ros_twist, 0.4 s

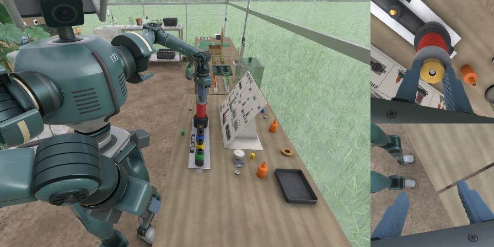R 381 -174 304, -6 43 -90, 99 16 1, 66. L 196 522 190, 0 0 -100, -79 62 0, 30. Base. Camera 579 -326 648, -41 72 -56, 87 49 -1

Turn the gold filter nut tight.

right_twist: {linear: {x: 0.000, y: 0.000, z: 0.000}, angular: {x: 0.00, y: 0.00, z: 0.00}}
right_gripper: {position: 0.066}
left_twist: {linear: {x: -0.001, y: 0.000, z: -0.001}, angular: {x: 0.02, y: -0.01, z: -1.30}}
left_gripper: {position: 0.020}
cmd_vel: {linear: {x: 0.000, y: 0.000}, angular: {z: 0.000}}
